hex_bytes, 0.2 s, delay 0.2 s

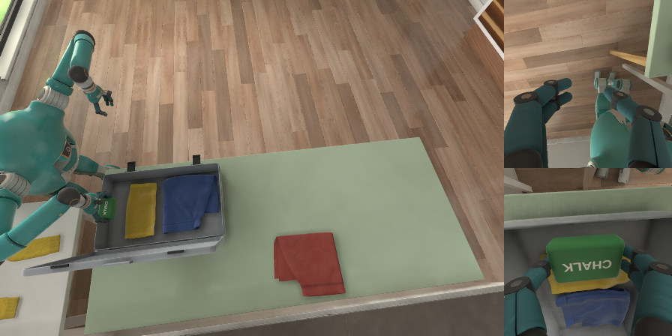R -668 1140 315, 6 99 9, -11 -8 99, 95, tips 0 -58 146, 12 54 147, -12 54 147. L -734 1047 808, 0 100 1, -8 1 -100, 47, tips 0 33 146, 12 -32 147, -12 -32 147. Base. Camera 1269, 0 91 42, 100 0 0

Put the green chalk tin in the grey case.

8047F68A88008008005C98008008008008008008008008008008008008008008009FB800800800800800800800800800800800800
